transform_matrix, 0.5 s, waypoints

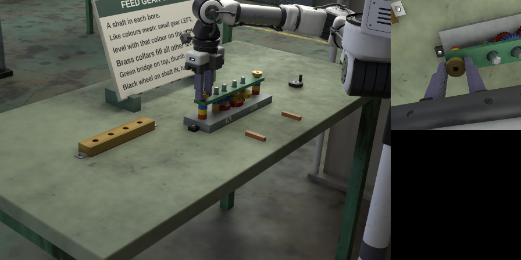R 680 -8 917, 0 1 -100, 4 -100 -1, 29. Base. Camera -138 1041 1411, 57 -71 -41, -77 -64 4
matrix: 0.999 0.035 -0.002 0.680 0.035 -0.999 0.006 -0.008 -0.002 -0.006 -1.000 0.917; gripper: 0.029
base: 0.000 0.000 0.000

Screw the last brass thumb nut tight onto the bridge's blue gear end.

matrix: 0.485 -0.874 -0.006 0.680 -0.874 -0.485 0.007 -0.008 -0.009 0.002 -1.000 0.916; gripper: 0.000
